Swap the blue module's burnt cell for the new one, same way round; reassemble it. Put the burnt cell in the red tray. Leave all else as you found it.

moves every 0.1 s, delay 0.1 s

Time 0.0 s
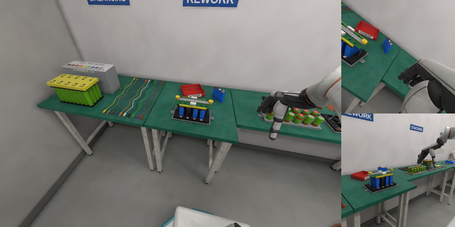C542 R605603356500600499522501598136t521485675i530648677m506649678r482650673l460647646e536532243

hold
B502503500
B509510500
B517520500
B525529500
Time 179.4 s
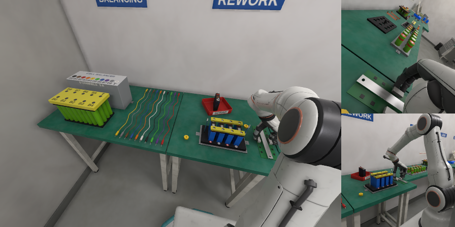C542 R631650366501600499598499478069t521520677i533610678m509610678r486558584l470558576e558539285

R499499499
hold
Rr500502499l500501499
hold
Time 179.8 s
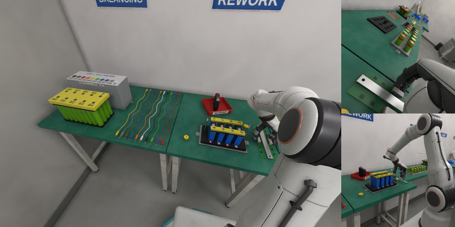C542 R631650366501600499598499478069t521520677i533610678m509610678r486559580l469559573e558539284

hold
R499487499
R498473499
R496459500500497500500
R492452501500494500500
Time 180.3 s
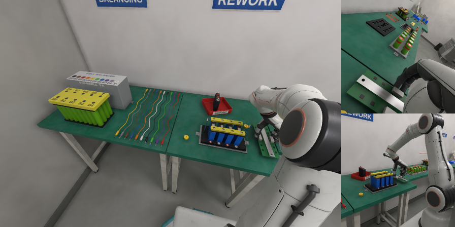C542 R630643366501600499598499478069t521520677i533610678m509610678r486560580l469560573e557538282

R485449502500487500500
R478452502500480500500
R470457501500475500500
R465463502500472500500
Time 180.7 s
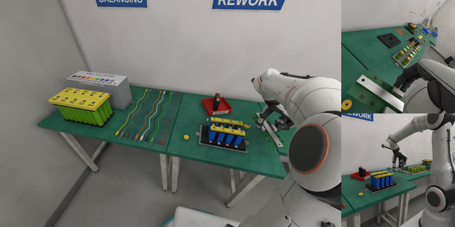C542 R623622367501600499600499502069t521520677i533610678m509610678r486560580l469560573e551534271

R462470503500470501500
R460476503500468501500
R459483503500468501500
R458488504500469501500
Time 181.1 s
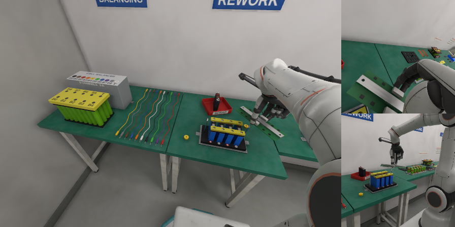C542 R606610369502600499589499546069t521520677i533610678m509610678r486560580l469560573e544531255

R458492504501469501500
R459495504501468502500
R461499503500469502500t502520497r499501499
R462502504500469502500
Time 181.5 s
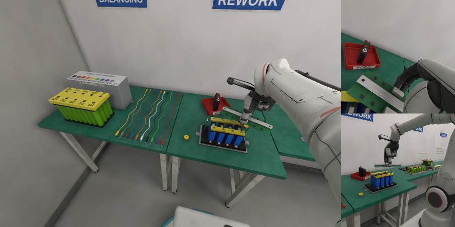C542 R588608371502600499557500582069t521520677i533610678m509610678r486560580l469560573e541532244

R467504503501473502500
R474505503501478502500
R482509502501487502500
R490511501
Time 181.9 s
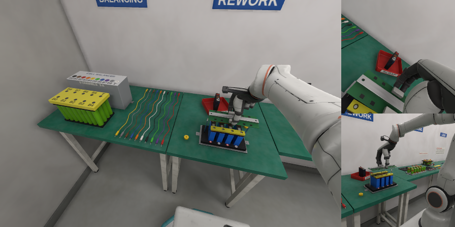C542 R575610372502600499523500597069t522520677i533610678m509610678r485561579l469560572e540532241

R496508500
hold
hold
hold
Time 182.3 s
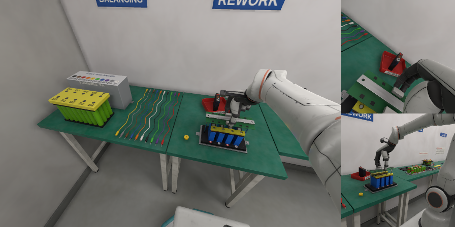C542 R573613372501600500522500598069t522520677i533610678m509610678r485561579l469560572e540532241

hold
hold
R501499499
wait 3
R501500500
R500503499
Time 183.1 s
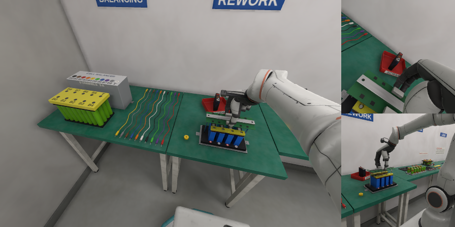C542 R573613372501600500522500597069t522520677i533610678m509610678r485561579l469560572e540532241

R500504499499500501500
R500504499
R501504499
R500505499
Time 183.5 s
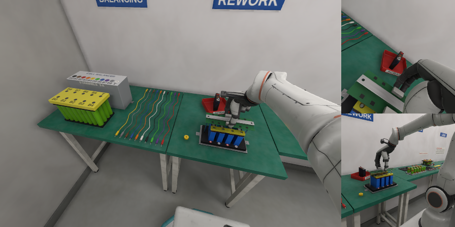C542 R573615372500600499522501597069t522520677i533610678m509610678r485561579l469560572e540532242

R500505499
R500504499
R500504499
R500505500
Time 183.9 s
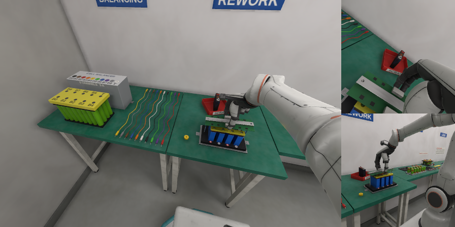C542 R573617372500600499522501597069t522520677i533610678m509610678r485561579l469560572e540532242

R501504500501500500500
R501504499
R500504499
R500504499
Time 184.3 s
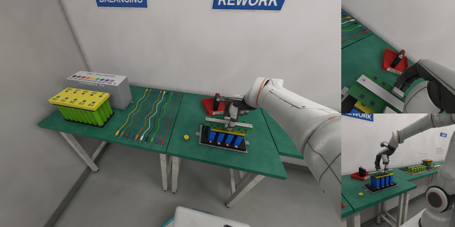C542 R573620372500600499522501598069t522520677i533610678m509610678r485561579l469560572e540532243

R500504499
hold
R500500500
hold
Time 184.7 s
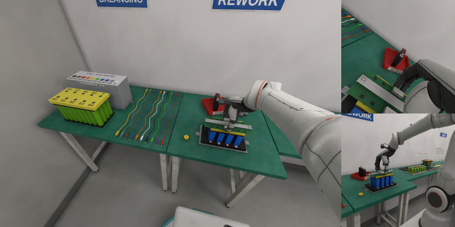C542 R573622372500600500522501598069t522520677i533610678m509610678r485561579l469560572e540532243

hold
R501500499t500518498i500491499m500492498
Rt500508499i500496499m500496499
Rt500499500i499500500m500501500
Rt500499500i500501500
Rt500499500i500502500m500502500
Rt500498500i500502500m500502500
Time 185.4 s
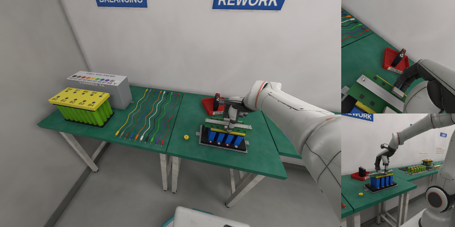C542 R573622372500600500522500598073t522517677i534612678m509612678r485561579l469560572e540532243

Rt500496500i500504500m500504500
Rt500492500i500509500m500509500r500500504l501497504
Rt500492500i500511500m500511500r500498505l500498504
Rr500497510l500499506
Rr500499506l501499503
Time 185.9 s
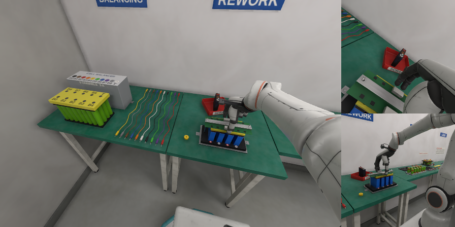C542 R573622372500600499522501598092t522509677i534623678m509622678r485559584l468557576e540532243

Rr500500505l501500502
Rr500500503l501500502
Rr500500503l500500502
Rr500500503l500500502
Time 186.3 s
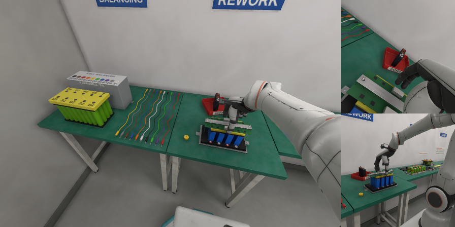C542 R573622372500600499522501598095t522508677i533624678m509624678r486558591l469557580e540532243

Rr500499502l500500502
Rl501500502
Rr500499501
R500493500l501499501
R500484500
R495480500l500499501
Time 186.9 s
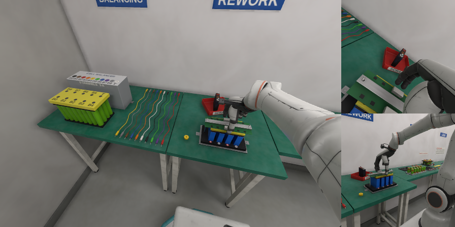C542 R573621372500600499522501598095t522508677i533624678m509624678r486557594l469557583e540532243

R489482499t500502500i500499500m500499500l501499501
R478483499t500507500i500493500m500493500
R465484499t500512500i500488500m500488500
R455486499t500512500i500488500m500488500
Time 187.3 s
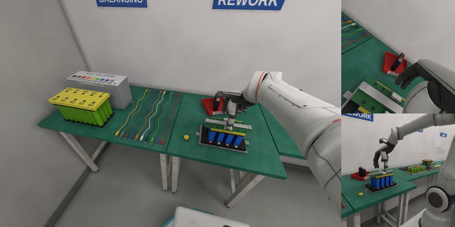C542 R568613372500600500522500597090t522510677i533622678m509622678r486557594l470555584e540532240

R451491499t500511500i500488500m500488500
R449498499499500500500t500510500i500488500m500488500
R448505499t499509500i500488500m500488500
R451516499t499509500i500495500m500495500
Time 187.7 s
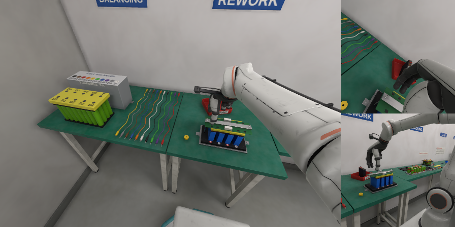C542 R547609372501600499523500597059t522525677i533605678m509605678r486557594l470555584e543533236

R455526499t500508500i500495500m500495500
R464535499t500502499m500497499r500500499
R472542499t500499500i500499500m500499500
R481547499t500499500i500499500m500499500
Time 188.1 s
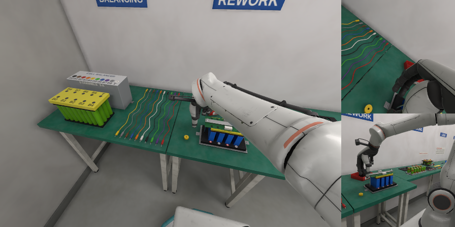C542 R528619372502600499523501597041t521535676i533597678m509597678r486557594l470555584e546532240

R489548499t501508499i500496499m500497499r500501498l500500499
R496540499t500503500i500499500m500499500r500501500l500500501
R499530499t500503500i500498500m500498500l500501500
R500516499t499498501i500502501m500501501r500500501l500500501
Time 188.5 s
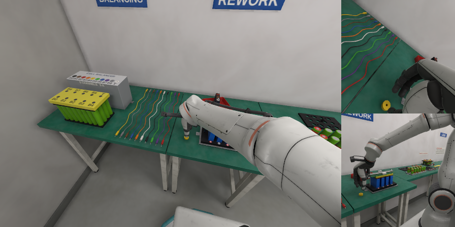C542 R522638372502600499523501597036t522538676i533595678m509595677r486557593l470555584e544531248

R501506499
hold
Rm500501500
R501499500
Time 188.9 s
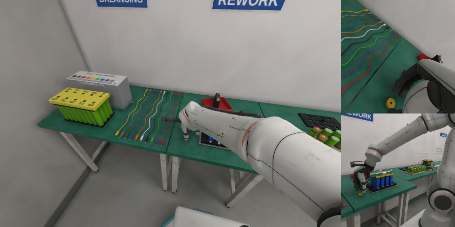C542 R522643372501600499523501597039t521536677i533596679m509596678r486557594l469555585e544531250

R501499500
hold
R501499500
hold
R501499500
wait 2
R501505500
R501511500
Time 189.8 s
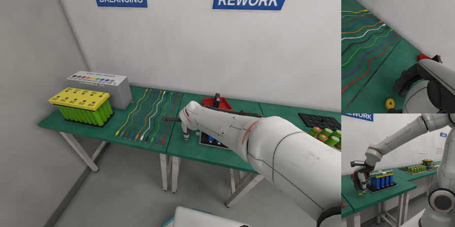C542 R522643372501600499523501597039t521536677i533596679m509597678r486557594l469555585e544531250

R501515499
R501514499
R500509499
hold
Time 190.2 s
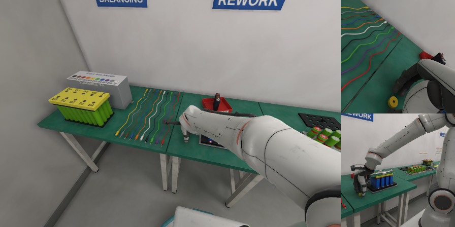C542 R522648372501600499523501597039t521536677i533596679m509597678r486557594l469555585e543531253

hold
R501499500t500504500i500495500m500497500
Rt500506500i500493500m500495500
Rt500506500i500493499m500495500
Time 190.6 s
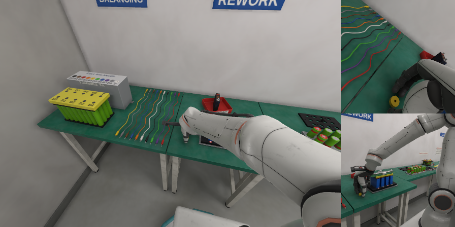C542 R522649372501600499523501597035t521538677i534594679m509595678r486557594l469555585e543531253

Rt500505500i500493499m500495500
Rt500505500i500494500m500495500
Rt500505500m500495500
Rt500500499i500501500m500495500
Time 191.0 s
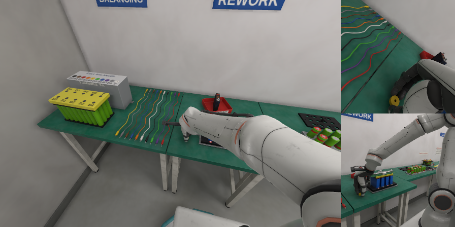C542 R522649372501600499523501597022t521544677i534586678m509588678r486557594l469555585e543531254

Ri500501499m500495500
Rm500495500
Ri500499500m500499500
Rt501505499i500498500m500499499r500500499l501500499
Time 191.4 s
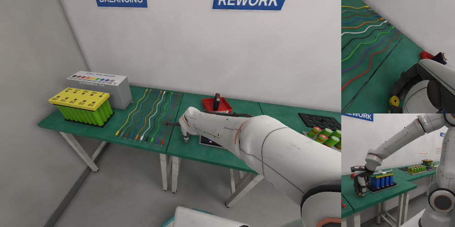C542 R522649372501600499523501597021t521543676i534586678m509583678r486557594l469555585e543531254

Rt501507499i499497500r500500496l501501496
hold
Rt500505499i499497499m500498499r500500496l501501496
Rt500506499i500496499m499497499r500500496l501501497
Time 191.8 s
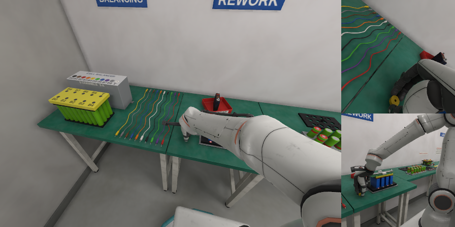C542 R522649372501600499523501597018t522545676i533586678m509584678r486557590l470556581e543531254

Rt500507498i500496498m499496498r500500496l501501497
Rr500501496l500501497
R501497499t501508498i499495498m500496498r500501496l500501497
R501487499i499495499r500501496l500501497
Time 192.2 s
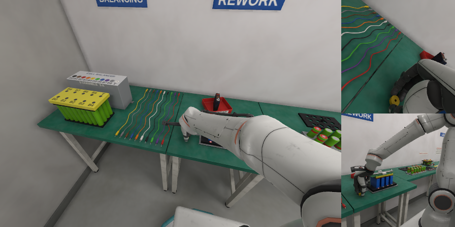C542 R522649372501600499523501597017t521546676i534585677m508583677r486558585l470558577e543531254

R501474500
R502461500r499501497l500501497
R503452500
R504447501t500510498m500496499r499502498
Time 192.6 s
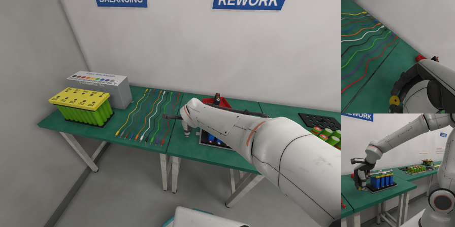C542 R523637372501600500523500597017t521545676i534585678m509583677r486559581l469559573e544531248

R506447501t501511497i499494498
R510447502t501512497m500495498r500502499
R513447503t501511497
R518450504
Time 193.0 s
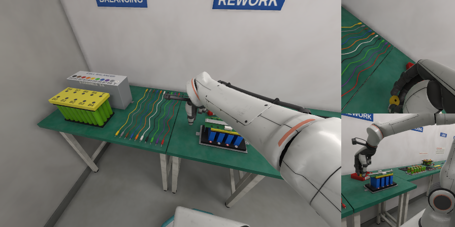C542 R526614373501600500523500597016t521546676i534585678m509583678r486560580l469559572e546532240

R523452505
R527464506
R531476508500500499500
R532497508
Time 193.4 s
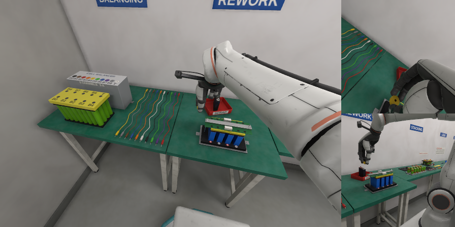C542 R536596375500600499522501597016t521546676i534585678m509583677r486561580l469559572e545532239

R530514507
R524531505
R516539503
R509537501
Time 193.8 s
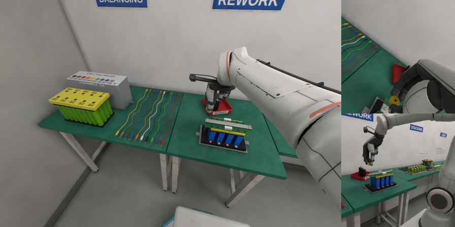C542 R547604378501600499522501597016t521546676i534585678m509583678r486561580l469559572e543532241

R504527499
R501513499501501500500
R500504499
hold
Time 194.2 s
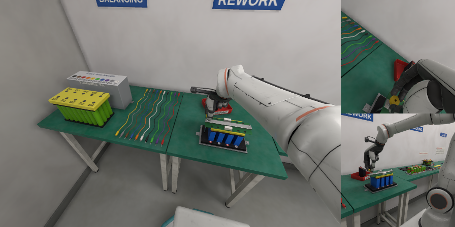C542 R549613378501600499523501597016t521546676i534585678m509583678r486561580l469559572e543532243

hold
hold
hold
R500500499
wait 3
R500500499
R500502498
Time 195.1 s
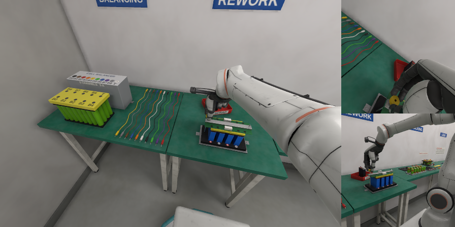C542 R548614378501600499523501597016t521546676i534585678m509583677r486561580l469559572e543532243

R500503498
R500504499
R500504499
R501505499
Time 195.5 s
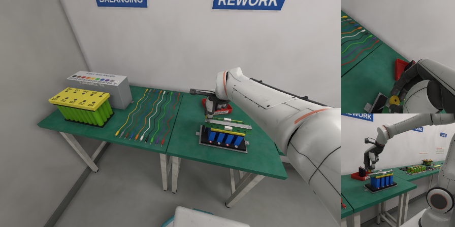C542 R548615378501600499523501597016t521546676i534585678m509583677r486561580l469559572e543532243

R501505499
R500505499
R500503499
hold
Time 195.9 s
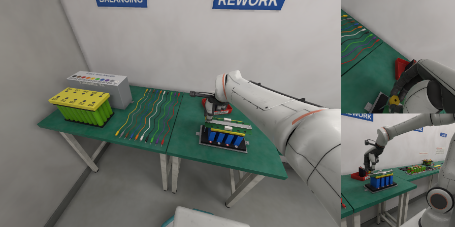C542 R548617378501600499523500597016t521546676i534585678m509583677r486561580l469559572e543532243

hold
Rt501508498i499495499m500497499
Rt500503500i500498500m500499500
Rt500499500i500501500m500501500
Rt500499500m500501500
Rt500498499i500502499m500502499
Rt500498500i500502500m500502500
